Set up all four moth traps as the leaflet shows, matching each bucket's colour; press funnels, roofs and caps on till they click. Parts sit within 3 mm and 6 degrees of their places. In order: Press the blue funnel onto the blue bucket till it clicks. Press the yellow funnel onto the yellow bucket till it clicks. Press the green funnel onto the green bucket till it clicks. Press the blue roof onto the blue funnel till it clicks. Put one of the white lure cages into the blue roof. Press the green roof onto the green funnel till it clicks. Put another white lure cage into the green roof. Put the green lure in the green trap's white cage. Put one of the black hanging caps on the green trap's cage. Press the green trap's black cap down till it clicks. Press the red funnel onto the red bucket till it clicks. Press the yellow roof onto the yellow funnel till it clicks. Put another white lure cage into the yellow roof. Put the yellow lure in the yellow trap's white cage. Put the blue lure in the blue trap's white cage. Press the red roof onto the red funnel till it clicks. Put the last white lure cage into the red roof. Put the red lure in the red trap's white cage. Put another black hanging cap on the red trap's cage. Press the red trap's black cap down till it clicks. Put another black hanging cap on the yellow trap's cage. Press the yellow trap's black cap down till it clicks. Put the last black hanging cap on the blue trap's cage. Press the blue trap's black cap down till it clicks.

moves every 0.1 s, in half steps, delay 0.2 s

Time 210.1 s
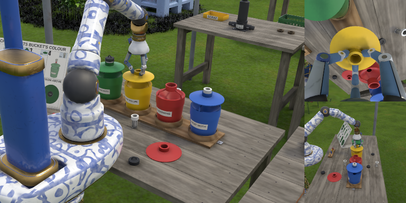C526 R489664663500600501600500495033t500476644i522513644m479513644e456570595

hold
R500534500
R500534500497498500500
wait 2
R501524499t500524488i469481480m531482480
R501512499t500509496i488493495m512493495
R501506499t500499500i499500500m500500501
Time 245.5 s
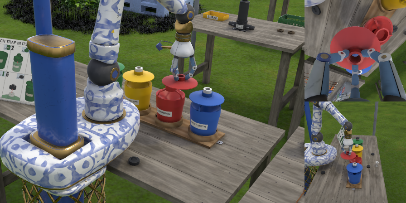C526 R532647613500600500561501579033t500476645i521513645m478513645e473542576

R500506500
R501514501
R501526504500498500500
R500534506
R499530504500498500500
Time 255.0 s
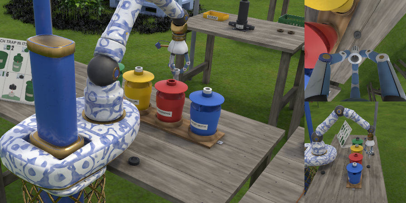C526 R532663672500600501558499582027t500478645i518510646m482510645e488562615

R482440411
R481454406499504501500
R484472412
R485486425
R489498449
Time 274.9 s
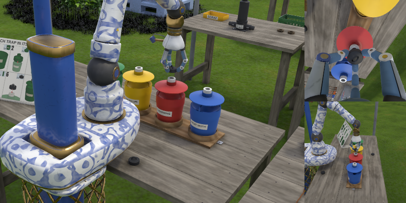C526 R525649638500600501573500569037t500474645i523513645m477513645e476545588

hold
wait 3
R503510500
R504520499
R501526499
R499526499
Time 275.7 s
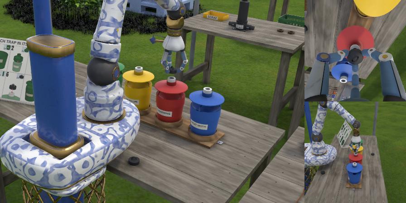C526 R525650638500600500573500569037t500474645i523513645m477513645e476545588

R500522500
R500516500
R500514500i488492495m513490494
R500512500t500509497i491494496m510493496
R501510501t500503499i497498499m504497499
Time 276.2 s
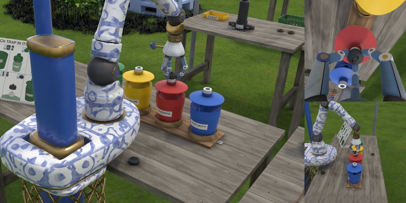C526 R526656638499600500573500569037t500474646i523513645m477513646e478546591

R501508501t500499500i500501500m500501500
Ri501501500m499501500
Rt500499500i501501500m499501500
Rt500499500
Ri501500500
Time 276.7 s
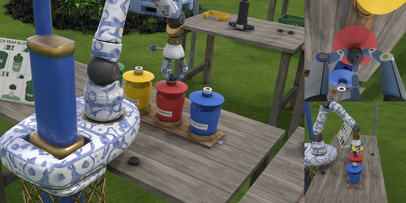C526 R526658638499600500573500569041t500472646i525514645m475515646e479547593

R500494500
R499470499
R497450500499500499500i499500500
R499460499
R500484500
hold
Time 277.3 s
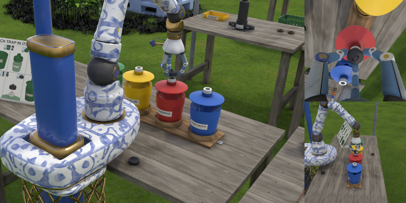C526 R525651638500600500573500569042t500471646i525514646m475515646e477546590

Rt500501500i500500501m501499500
Rt500507500i495497501m506496500
Rt500500501i500500501m501499500
Rt500502499i496498498m505497498
Rt500505497i491495496m509495496
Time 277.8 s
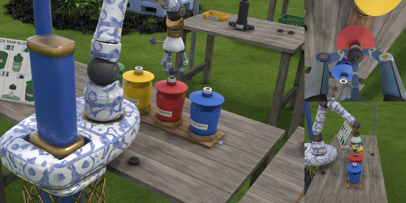C526 R525651638500600500573500569040t500473647i525514647m476514647e476545589

Rt500508497i490495496m510494496
hold
R500508500i492496497
R500518500
R500524500i492495497
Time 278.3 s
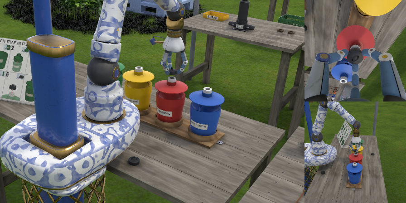C526 R526651638500600500573500569038t500473646i523513646m477513646e476545589

R500524500
R500524500
R500522500
R499518499
R500514500
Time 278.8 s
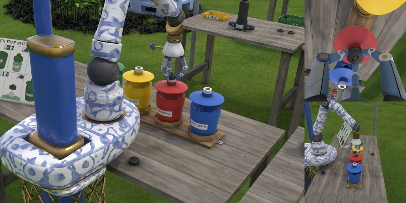C526 R526657638500600500573500569038t500473646i524513646m477513646e478546592

hold
R500510500
hold
hold
R500504500
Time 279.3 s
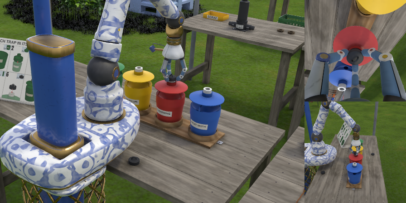C526 R526659638500600500573500569038t500473646i523513645m477513646e479547593

R499502499t500505498i495497498m506496498
Rt500502499i498499499m502499499
Rt500499500i501500500m499500500
Rt500498500i501500500m499500500
Rt500498500i501501500m499500500
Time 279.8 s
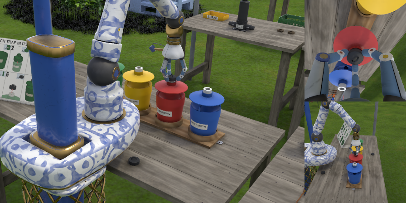C526 R525658637500600500573500569039t500472646i524513645m476514646e478547593

R499500501t500497500i502501500m498501500
hold
R500498500
R501494499m498501500
R500468500t500499500i501501501
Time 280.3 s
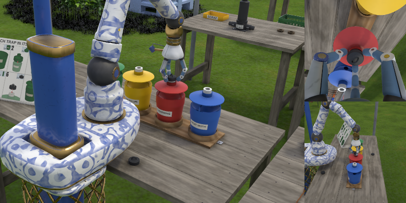C526 R525659638500600500573500569045t500469646i526515645m474515646e479547593

R499444499i502501501
R499456499t500499501m499501501
R500482500i501501501
R501498501
Rt500502500i498500500m502499500
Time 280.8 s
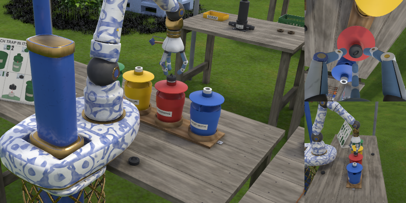C526 R525651637500600500573500569049t500467646i528516646m472516646e476545589

Rt500508500i493496500m507496500
Rt500512500i490494500m511494500
Rt500512500i490494500m511494500
Rt500503499i497498499m504498499
Rt500506498i492496497m508495497
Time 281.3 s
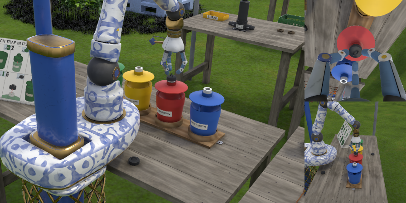C526 R525651637500600500573500569033t500476647i521512647m479512647e476545589

Rt500502500i497498500m502499500
Rt500503499i497498499m504498499
Rt500505498i495497498m506497497
Rt500499500i501500500m499500500
R500502500t500502500i498499499m502498499
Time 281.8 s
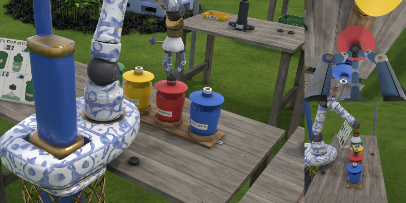C526 R525651637500600500573500569018t500482646i515509645m486509646e476545589

R500510500t500504499i495497498m505497498
R500518500t500506497i492496496m508495496
R500522500t500498501i503502502m497502502
R500524500t500495503m493504504
R500526497i508505505m492505504
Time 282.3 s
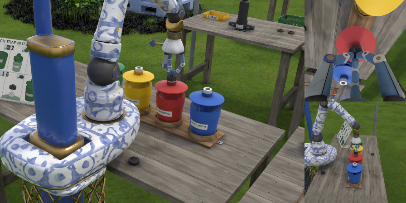C526 R525653638500600500573500569004t500488643i508505642m492504642e477545590

R501530499i508505505
R501530499t500497501
R503534500i505502503m496502502
R503534500t500496503i505502504m495502503
Rt500498501i502500501m499500501
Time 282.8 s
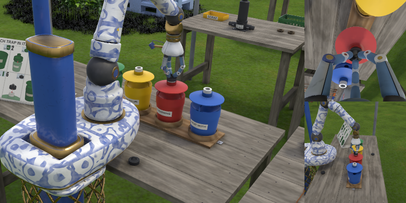C526 R525655637500600500573500569015t500485645i513508644m487508644e478546591

Rt500502500i497498499m503498499
Rt500505498i493495497m507495497
Rt500505499i493496498
R503518500t500501501i498498500m502498500
R504506501t500495502i505502502m494502502
R503500500t500490503i510505503m490505503
R503494500t500490503i511506503m489506503
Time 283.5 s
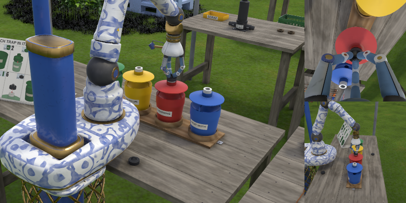C526 R525656637500600500573500569011t500485643i511507643m489507643e478546591

Rt500490503i510506503m489506503
R500496500t500497501i507504502m493504502
R500490500i501501501m498501501
R500480500t500498500i502501500m498501500
R499480504t500492500i506504500m494503500
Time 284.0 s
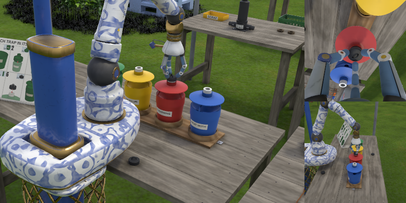C526 R525655637500600500573500569037t500474647i523513647m477513647e477546591

R500482511t500490500i507505500m493504500
R501478527t500493500i506504500
R501476544500502500500
R501486566
R502500579500504500500
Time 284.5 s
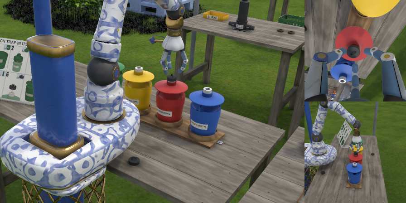C526 R525649640500600500573500569052t500465647i529517647m471517647e476545590

R501508575
R501510561
R500508542503502500500
R501506527
hold
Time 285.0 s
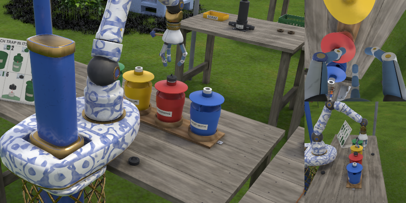C526 R525649658500600499574501567055t500465647i531518647m469518647e479551601

R500500503
hold
hold
hold
B500505500
B500514500
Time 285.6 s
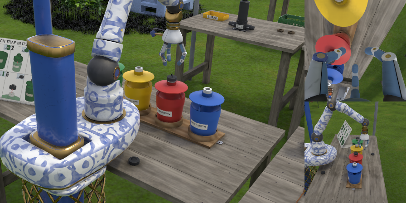C526 R525649662500600500575500566055t500465647i531518647m469518647e480552604

B501524500
B501532501
B501539501
B501545501
B501550501
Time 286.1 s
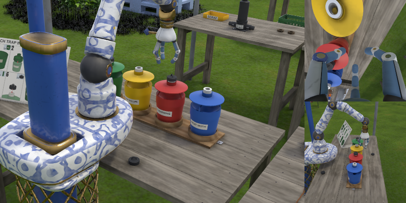C526 R517650668500600500575500566055t500465647i531518647m469518647e473552609

B502551501
B502550501
B501547501
B501542501
B501536501
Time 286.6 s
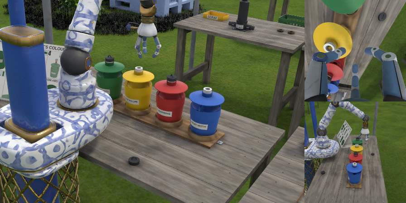C526 R496650684500600500575500567055t500465647i531518647m469518647e453552624

B501528501
B500519500
B500509500
hold
hold
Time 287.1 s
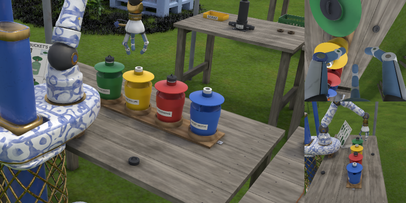C526 R483649693500600500574500567055t500465647i531518647m469518647e439552635

hold
hold
R500506506
R501514516
R500528531500502500500
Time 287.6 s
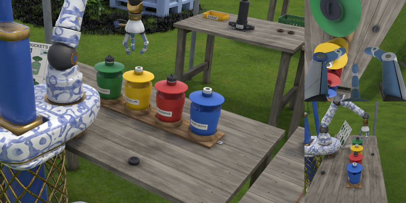C526 R483650693500600500574500567055t500465647i531518647m469518647e439552635

R500542545
R499558559500502500500
R499568571
R499578571501502499500
R499584565501504499500
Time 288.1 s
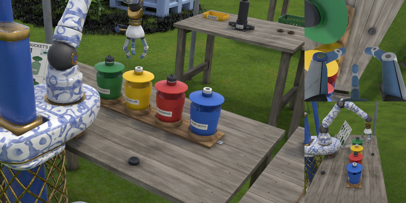C526 R483660704499600499575501566055t500465647i531518647m469518647e441558644

R499590559
R501592558
R500592554503502500500
R501590550
R501580541
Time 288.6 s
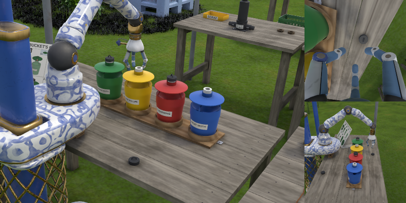C526 R483683721499600499577501564055t500465647i531518647m469518647e446576661

R500568531
R500546517
R500528508
R501512504501502499500
hold
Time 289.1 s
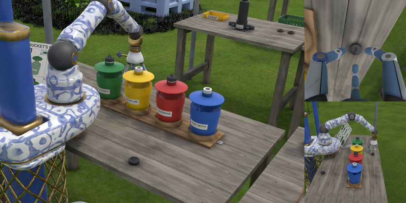C526 R483700729499600500577501564055t500465647i531518647m469518647e449593670

R500500500
hold
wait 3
R501520499
R503542497
R501548499
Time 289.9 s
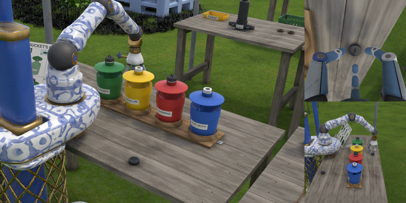C526 R483702729500600500578500563055t500465647i531518647m469518647e449594671

R501542499t500504500i497498500m503498500
R501528499t500506500i495497500m505497500
R501516499t500506500m505497500
R500506500t500506500i495497500m505497500
Rt500503499i497498499m503498499
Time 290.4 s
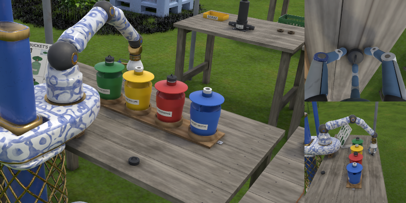C526 R483712729500600500578500563049t500468647i529517647m472516647e450601672

Rt500507498i491495497m510495497
Rt500512495i485491494m516491493
R500502500t500514495i483490493m518490492
R500500500i484491493
R501492499m516491493
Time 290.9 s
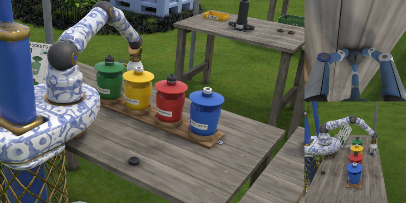C526 R483712729500600500578500563037t500474646i523513646m477513646e451601673

R501480496
R502458490
R500440483
R502424470
R502412459
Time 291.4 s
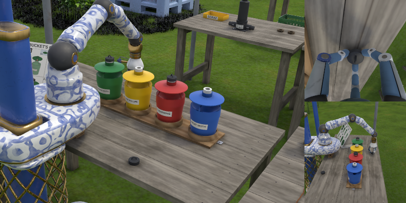C526 R484706728500600500578500563036t500475646i523513646m477513646e450597671

R503404452
R503402449
R503402446
R503406443
R505414434
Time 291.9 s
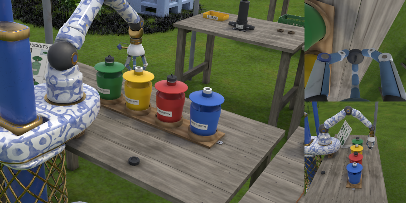C526 R484683717500600501578499563036t500475646i523513646m477513646e447577661

R505424425
R506434415
R507442407
R508448402t500511496i485492494m515490493
R507450401499502501500
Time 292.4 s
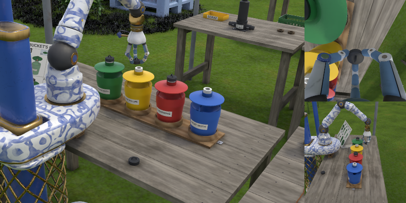C526 R486663698500600501578499563036t500475646i523513646m477513646e443559644

R507452401
R507456407
R505466417
R505476431t500511496i487493494m515492494
R505490451m514492494
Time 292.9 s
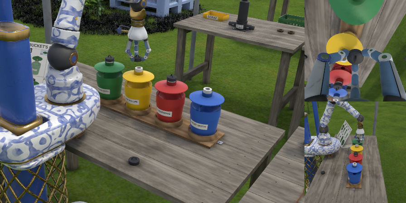C526 R488651673500600501578499562036t500474646i523513646m477513646e438547624

R503498469
R500502486
hold
R500500500499500501500
hold
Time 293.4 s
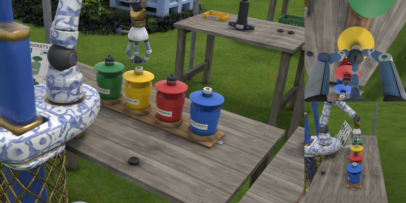C526 R488649663500600501578499563036t500474646i523513646m477513646e435544617

hold
hold
hold
R507510501
R510520502
R507526501
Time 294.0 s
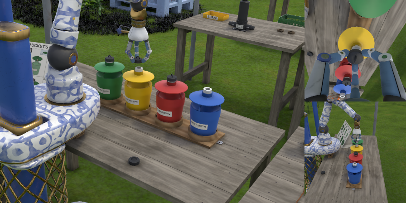C526 R488649663500600500578500563036t500474646i523513646m477513646e436544617

R501524501
R500520500i487492495m515491494
R500518500
R500514500
R500512500t500509497i490493496m512493495
